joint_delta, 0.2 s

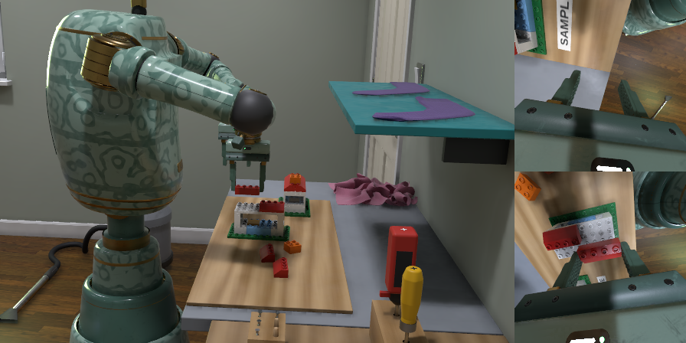R joints 79 12 -98 111 -141 104 -22, 326 7 134, 1 0 -100, -100 0 -1, 63. L joints 59 75 -83 142 91 -97 7, 270 287 130, 0 1 -100, -100 2 0, 63. Torso joints 382. Base. Camera 433 -1426 551, -6 97 -25, 100 6 2

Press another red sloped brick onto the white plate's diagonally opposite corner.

R493486499485495497509490 L500500500500500501499500 B500500500
